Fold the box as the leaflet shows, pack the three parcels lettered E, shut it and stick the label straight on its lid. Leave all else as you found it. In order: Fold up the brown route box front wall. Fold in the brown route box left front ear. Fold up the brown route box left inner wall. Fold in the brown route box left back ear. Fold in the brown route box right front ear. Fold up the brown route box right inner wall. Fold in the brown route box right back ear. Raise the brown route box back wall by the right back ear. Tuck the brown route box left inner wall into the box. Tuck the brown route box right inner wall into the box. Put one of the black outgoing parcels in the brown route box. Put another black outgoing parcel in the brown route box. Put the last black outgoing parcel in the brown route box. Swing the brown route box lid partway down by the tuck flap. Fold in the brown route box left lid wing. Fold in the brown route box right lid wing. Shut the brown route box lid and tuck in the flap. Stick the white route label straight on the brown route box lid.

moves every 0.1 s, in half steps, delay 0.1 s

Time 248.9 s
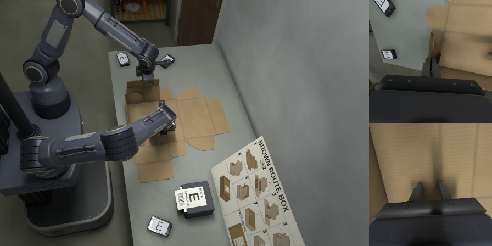C556 R508791426494597525597500523040e478691355 L487758473494597524522525406003e424663476

L498510506490500497500
hold
hold
L500500500500500500500
hold
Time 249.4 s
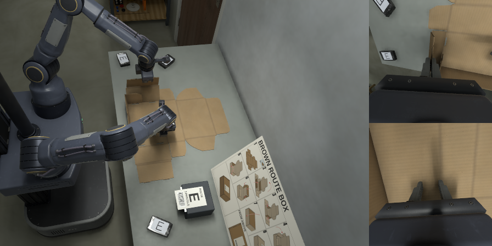C556 R508791426494597525597500523040e478691355 L486758476495597522522522405003e423663478

hold
hold
L500500500500500500500
hold
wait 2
L498500499500500500500
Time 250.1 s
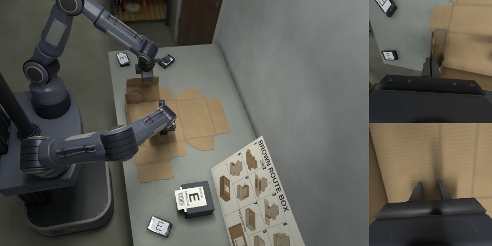C556 R508791426493597525597500523040e478691355 L486758476495597524522524405002e423663478

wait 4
L498498499500500500528
hold
hold
hold
L500500500
hold
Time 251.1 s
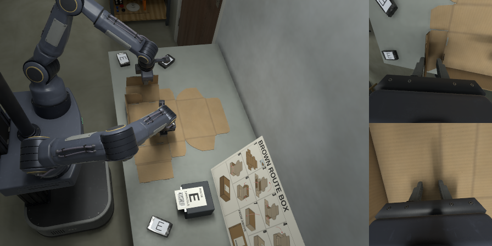C556 R508791426494597525597500523040e478690355 L486758476494597524522524405030e423663478

L499496512483500495520
L493484540459500491500
L506478562451500489500
L543484563463500490500
L577496552479500494500
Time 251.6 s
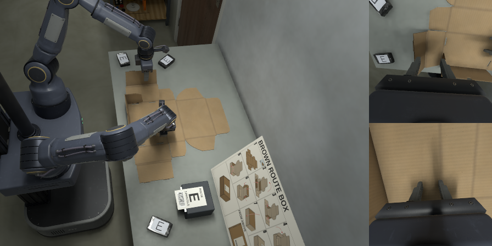C556 R508791426494597525597500523040e478691355 L486756483499600501522501403050e417662487

L596506536
L595524524498500499500
L580554509
L558582501
L531598492
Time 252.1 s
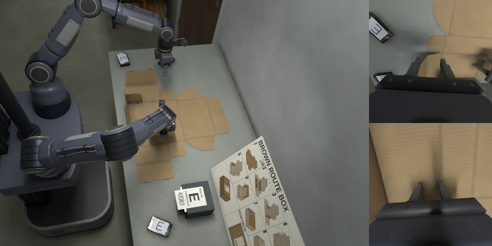C556 R508791426494597525597500523040e478690355 L509760492501600491522491403050e434676492

L516606488
L509610484
L506590487
L502546492
hold
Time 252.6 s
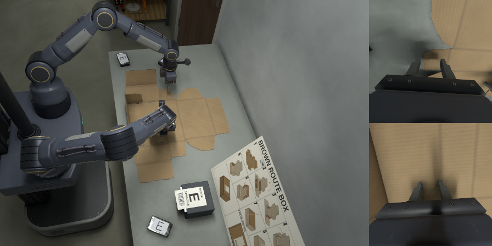C556 R508791426493597525597500523040e478690355 L514787489501600491522491403050e446688491

hold
L501508498
L501518496
L499520496
L500512494
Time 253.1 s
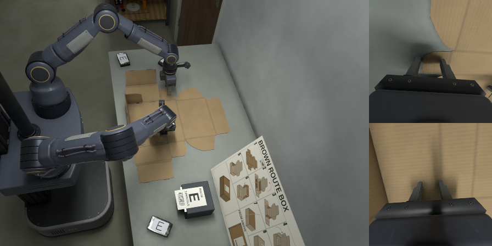C556 R508791426494597525597500523040e478690355 L514790489502600492522491403050e447690491

L502504486
L504502478
L503494480
L502484484
L504458478
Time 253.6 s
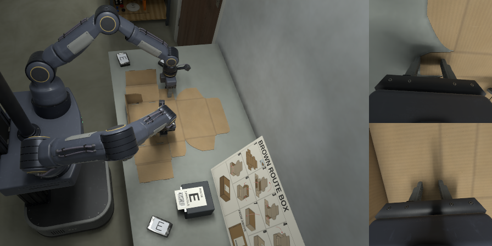C556 R508791426494597525597500523040e478690355 L515791487502600493523493403052e448690490

L506438469
L511432451
L513444437
L516462426
L518484418
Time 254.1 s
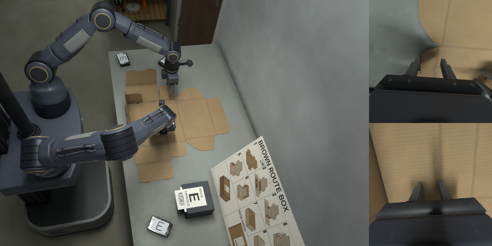C556 R508791426494597525597500523040e478690355 L516777481502600494523493403052e445684485

L519506414
L519526416
L516548428
L512564441
L508574463
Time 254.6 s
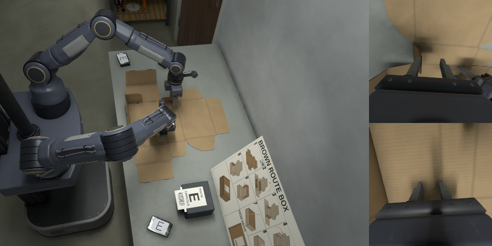C556 R508791426494596526597500523040e478691355 L521775459502600493522492403048e449685475

L508560465
L503538480
L499508496
L496468515
L491438533
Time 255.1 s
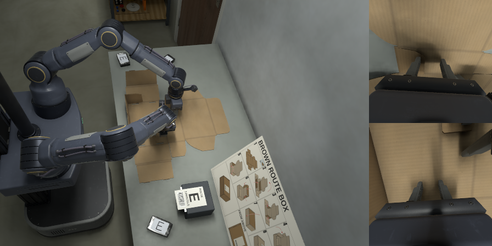C556 R508791426494597525597500523040e478690355 L522788453502600492522492403050e454692472

L488434553
L481442563500502500500
L473440555499516498500
L464434534499534496500
L453452504498554493500
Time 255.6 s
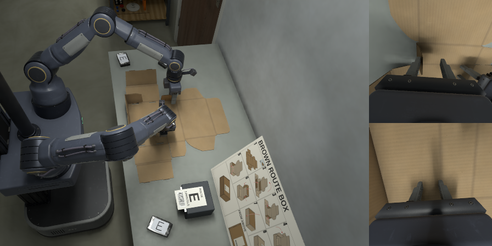C556 R508791426494597525597500523040e478690355 L519773466502600491518491402050e446683479

L444476485498570491530
L443494474499578489500
L442498470499578489500
L442500468497578489500e466486532
L444500470496576491500
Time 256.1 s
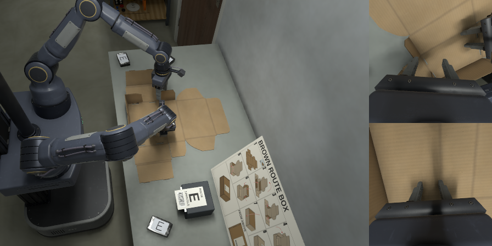C556 R508791426494597525597500523040e478690355 L505766463505599488458491410068e434673487

L443502472496576491500
L442506470499578489500
L444524470499574489500
L448548471498570491500
L465580482497546495500
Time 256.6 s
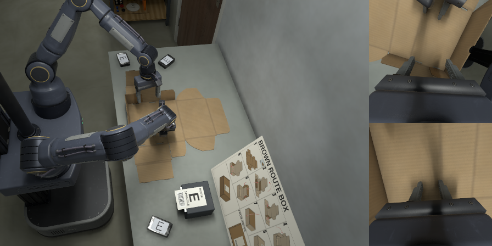C556 R508791426494597525597500523040e478690355 L490769455504598483409496458080e427671494

L485596494499518498500
L494572498500504500500
L498526499
hold
hold
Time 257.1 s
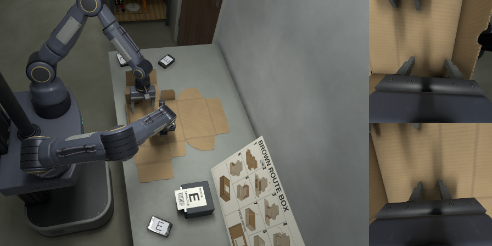C556 R508791426494597525597500523040e478690355 L486785453502598481402498478080e433678495

L501510498
L501522498
L498528499
R492518498 L496526499
R496492499499500504500 L496522499
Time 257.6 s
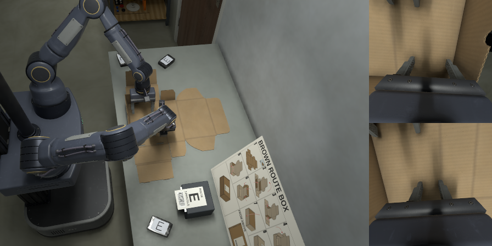C556 R508791426494597525597500523040e478690355 L486790453502598481402498478080e435679495

R500454500499500504512 L494518498
R504406501
R497378497499500502500
R469392475495500505500
R438422452490498508500
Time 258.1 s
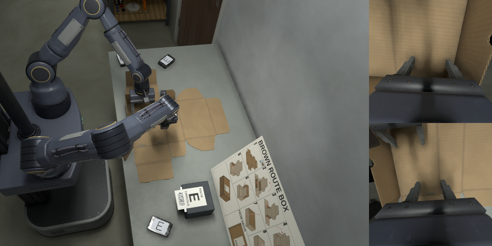C556 R507771426492597524597503523052e473683353 L486791453504598482403500478079e436679495

R413456431484498512500
R398484418481498516500
R390500410481498516500
R388502409481498516500
R388502409479498517500
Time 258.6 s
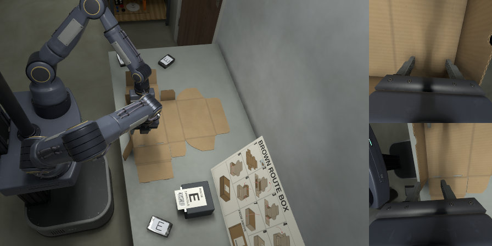C556 R483764406481598510596517523052e459670344 L486791453504598482403500478079e436679495

R391502412479498517500
R390502410479496517500
R398506418482496512500
R436532447492500490500
R477560479503500468500
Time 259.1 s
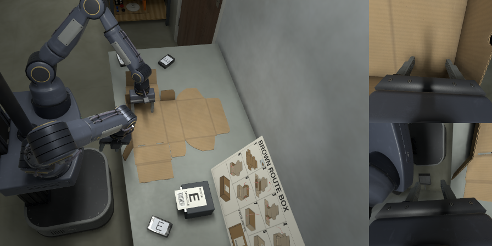C556 R456765385470595494593531521052e442662337 L486791453504598482403500478079e436679495

R502574499508500455500
R512568501511500453500
R528556505511500461500
R545542508508498471500
R564528509505498481500e540516513 L494518498
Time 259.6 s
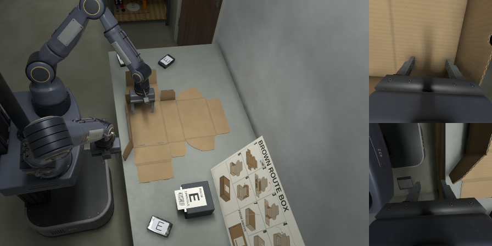C556 R459782384506600501597494522052e440660339 L486791453504598482403500478079e436679495

R568516508503500488500e536518504
R569506515
R565500522501500496500
R553496533501500498500
R542494545
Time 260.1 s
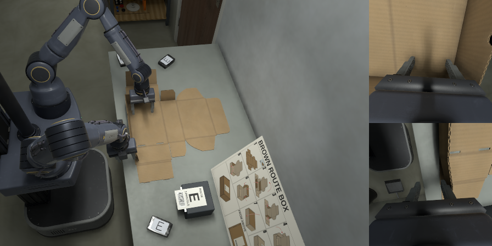C556 R477785388513599503597486522052e450665341 L486791453504598482403500478079e436679495

R526494557
R511496565
R492498566
R481500561500500500468
R477500562
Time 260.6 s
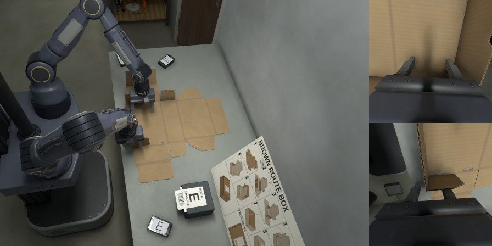C556 R480784403513599503597486522052e458668350 L486791453504598482403500478079e436679495

R477500560500498500460
R485500539501498498460
R492500512500500500472
hold
R497500497500500500497
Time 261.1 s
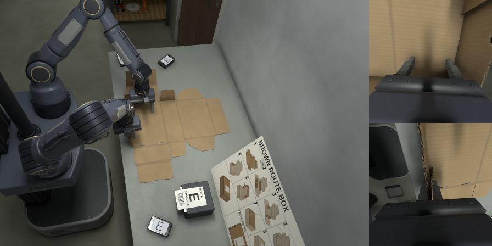C556 R477784413514599503597486522009e460669359 L486791453504598482402500478079e436679495

hold
R497500497499500502511
hold
hold
hold
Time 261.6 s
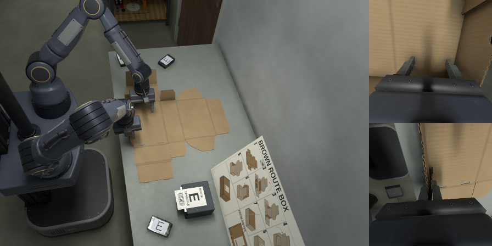C556 R477784413514599503597486522016e460669359 L486791453504598482402500478079e436679495

R501492498499500504500
R510452501496500515500
R521412499495504526500
R528402481498522522500
R533420455501542513530
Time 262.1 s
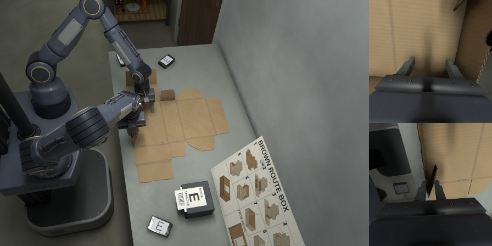C556 R480773413502600500598498519021e459669354 L486791453504598482403500478079e436679495

R542456431503562505500
R549490418503574505500e475492456
R554510417503580505500e489502464
R555518422501578504500
R553528425501578502500
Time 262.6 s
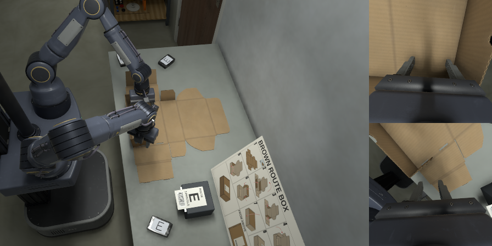C556 R492766394497600504592504460046e452666342 L486791452504598482403500478079e436679495

R553540427501580502500
R553550436501580502500
R551558441503578505500
R548574447503572503500
R539578455501558502500
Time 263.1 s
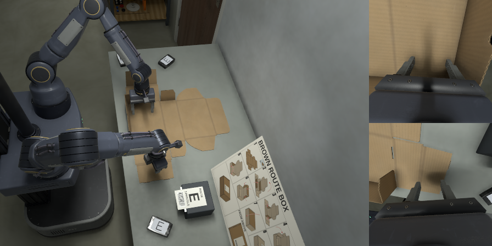C556 R506779377497600508542509410051e456670339 L486791452504598482403500478079e436679495

R522554473500534500500
hold
hold
hold
R499498502500500500500
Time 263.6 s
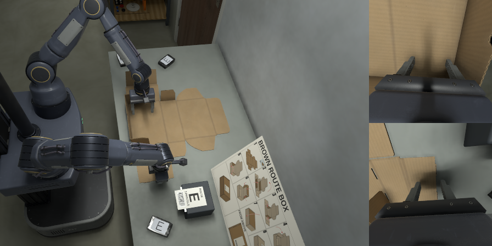C556 R510788372498600509522509403051e462675339 L486791452504598482403500478079e436679495

hold
R499504502
R499514504
R498518506
R498516506
R495508509
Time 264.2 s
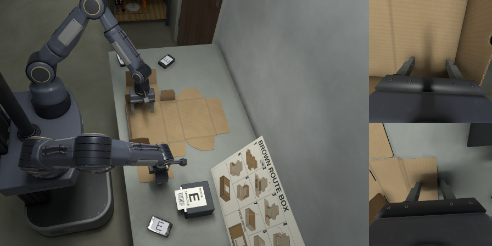C556 R510791373498600509522509403051e464676340 L486791452504598482403500478079e436679495

R493504519
R492498523
R493490519
R497474512
R496458515
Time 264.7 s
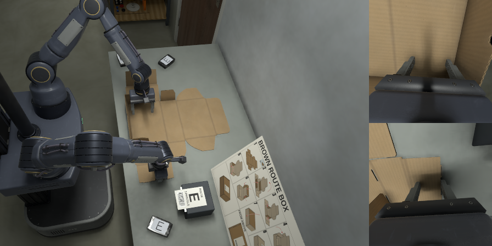C556 R509790375498600508522508403052e464676342 L486791452504598482403500478079e436679495

R494446523
R492446531
R489450539
R490458545
R490472545504498501478
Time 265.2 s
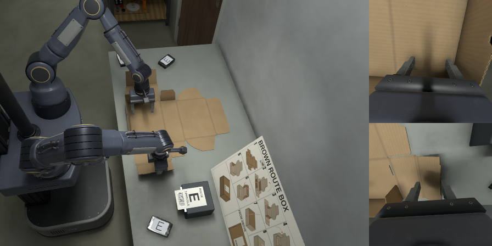C556 R508777380498600507522507403052e458670342 L486791452504598482403500478079e436679495

R489492539
R493506527504500501460
R495512519504500501460
R495514517506498502460
R496520515506498502473
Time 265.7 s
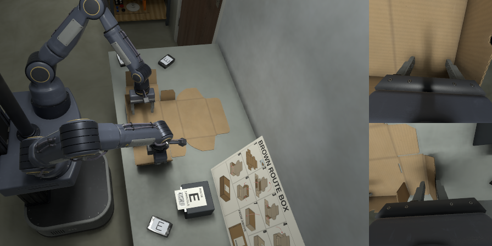C556 R507773384499600506521506402020e457668345 L486791453504598482403500478079e436680495

R497526512
hold
hold
hold
hold
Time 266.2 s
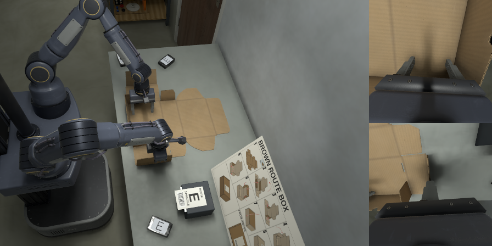C556 R507772386499600508522508403000e456668345 L486791453504598482403500478079e436680495

hold
R501502496502500501540
R502480484502500501540
R509482459500500500540
R511496443500500500540
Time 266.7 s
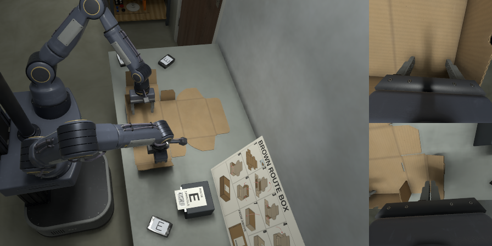C556 R507770384498600509522509403010e455668343 L486791453504598482403500478079e436680495

R510504455500500500532
hold
hold
hold
R498500499
hold
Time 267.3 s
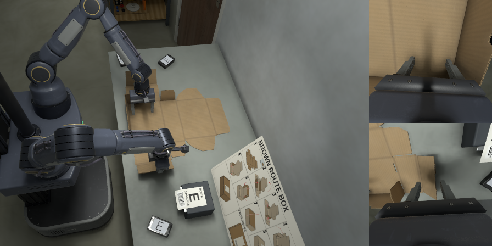C556 R509770376498600509522509403050e454668340 L486791453504598482403500478079e436679495

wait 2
R498518501e510510494
R499538502
R499548502
R498542508
R492518521
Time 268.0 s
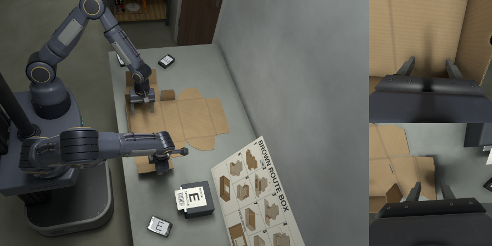C556 R509777377498600509522509403050e457670340 L486791453504598482403500478079e436679495

R489494534500500500480
R488480542
R488480542
R492488529
hold
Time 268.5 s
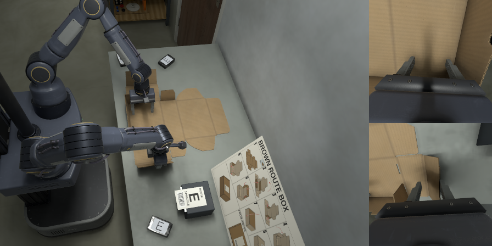C556 R507776385498600508522509403039e458670344 L486791452504598482403500478079e436679495

hold
R500500500501500498470
hold
R498498501500500500500
hold
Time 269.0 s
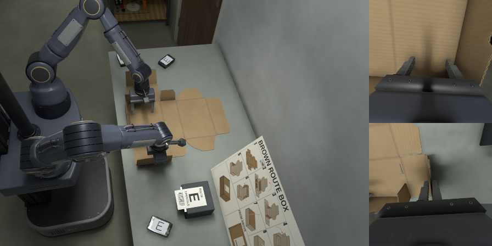C556 R507776386498600509522509403003e458670344 L486791453504598482403500478079e436679495

R499500498
hold
hold
hold
R495472509488500499500
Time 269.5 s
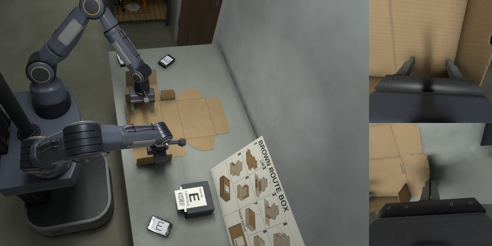C556 R507776386498600509522510403002e458670344 L486791453504598482403500478079e436679495

R492446523478500496500
R489434539474500495500
R487442546478500496500
R485452556481500495500
R484462560481500495500
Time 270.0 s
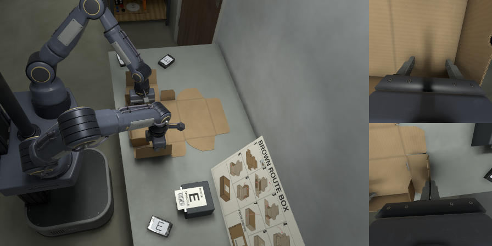C556 R505764393502600492522492403002e454666353 L486791452504598482403500478079e436679495

R481472569481500495500
R483484564486500496500
R492500529500498500500
R500512492512498503528
R503514482
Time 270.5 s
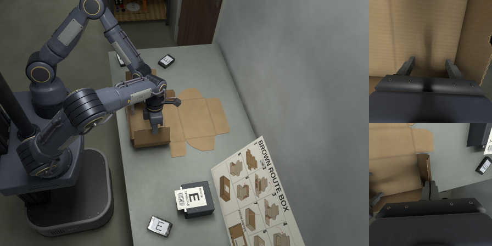C556 R503757405505597475521475406002e455665366 L486791452504598482403500478079e436679495

hold
hold
hold
hold
R500498494506500500520
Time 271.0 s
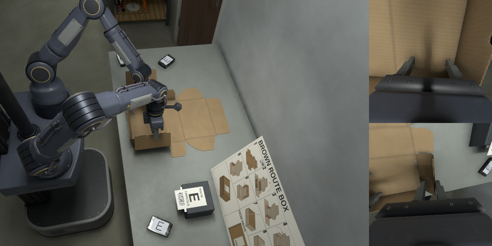C556 R503759403504598480522479405030e455665363 L486791452504598482403500478079e436679495

R509486465524500504500
R525474438541500509500
R556476445541502509500
R584488473529500508500
R598504504514500504500
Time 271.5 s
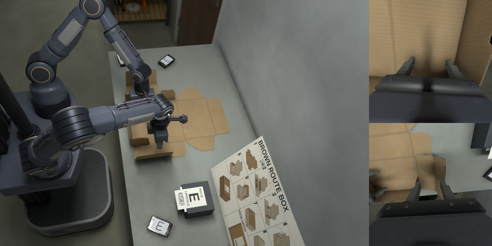C556 R509755394500600503522503402050e452665349 L486791452504598482403500478079e436680495

R601514519
R586542526
R564570526
R534594522e552556521
R511602520
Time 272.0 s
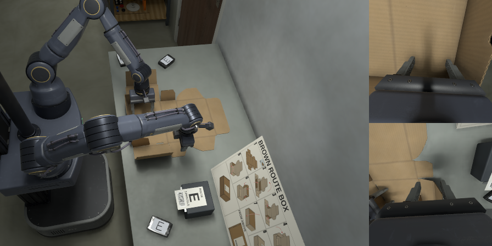C556 R532763398497600509522509403050e470679356 L486791452504598482403500478079e436679495

R501608519
R502604517
R501566511
R499524504
hold
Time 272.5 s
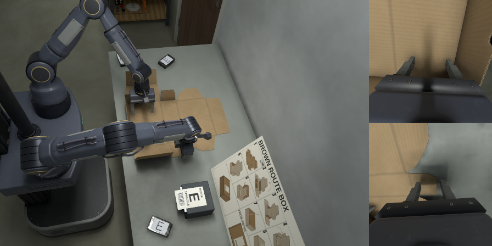C556 R534788402498600508522509403050e479690360 L486791452504598482403500478079e436679495

hold
hold
R500498500
R500502500
R499512502
R497518503
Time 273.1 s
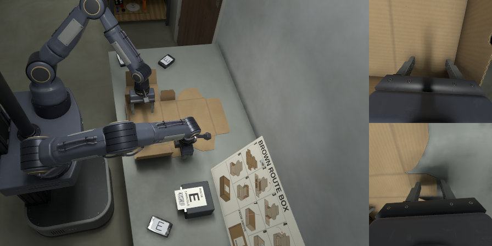C556 R534789402498600509522509403050e479690360 L486791452504598482403500478079e436679495

R496516505
R495510511
R495502517
R494498521
R496492515
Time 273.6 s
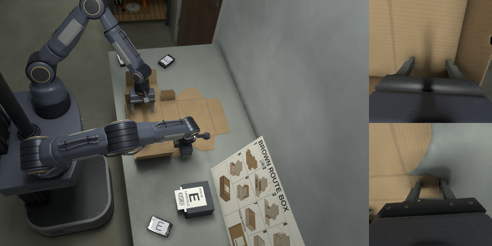C556 R533791405498600508522508403051e479692362 L486791452504598482403500478079e436679495

R496472514
R494444521
R490432537 L494518498497502503500
R484436550
R482450566
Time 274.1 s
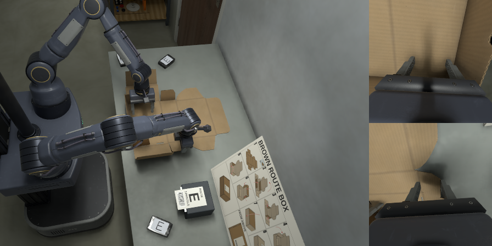C556 R533780408499600507522507403052e477688363 L486791453504598482403500477079e436679495

R479470575
R478494581
R477514583
R479538577
R482558568
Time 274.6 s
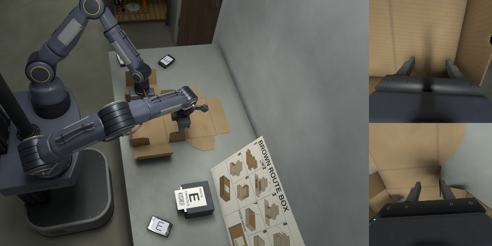C556 R528773427499600507522507403049e475686373 L486791453504598481403500477079e436680495

R487574548
R491576535
R493552525
R495526511
R502496492
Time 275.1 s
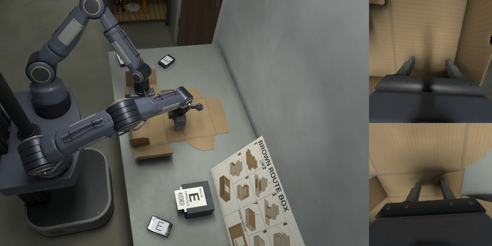C556 R526788438498600508522508403051e478695383 L486791453504598481403500477079e436679495

R505478474
R509466459
R509464453
R512470449498500499500e499484465
R515476446494500498500
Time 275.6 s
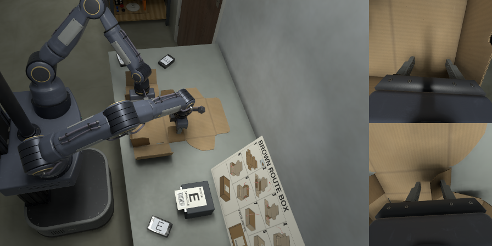C556 R528782430498600508522509403050e477691378 L486791453504598481403500477079e436679495

R517484445490500499460
R520488443488500499460
R516494455490500497460
R509496475
R500498494498500499500
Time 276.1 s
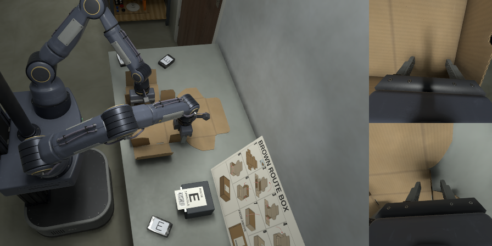C556 R532779417500600501522501402046e476688372 L486791453504598481403500477079e436679495

R498498499498500499461
hold
hold
R501500496500500500500
hold
